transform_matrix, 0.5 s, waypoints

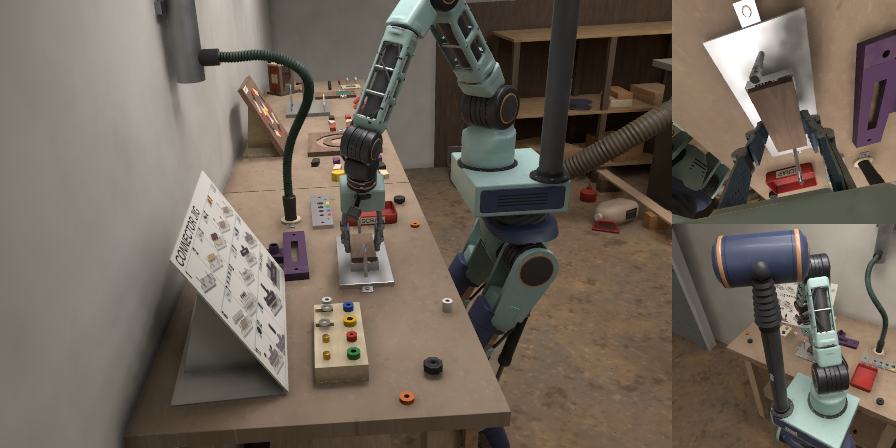R 367 187 912, 0 -35 -94, 100 -1 1, 55. Base. Camera 438 1419 1503, -1 -92 -40, -100 3 -5
matrix: 0.014 1.000 0.000 0.367 0.938 -0.013 -0.347 0.187 -0.347 0.005 -0.938 0.912; gripper: 0.055
base: 0.000 0.000 0.000

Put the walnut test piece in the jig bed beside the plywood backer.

matrix: 0.014 1.000 0.000 0.367 0.939 -0.013 -0.342 0.187 -0.342 0.005 -0.940 0.910; gripper: 0.065
